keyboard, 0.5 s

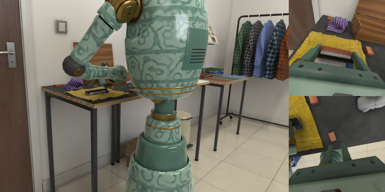R -37 170 1399, -7 100 6, 65 0 76, 26. L -267 239 1307, -68 43 60, 67 2 74, 99. Base. Camera 1094, 1 22 98, 100 -4 0

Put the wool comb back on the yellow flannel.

L> f7 x5
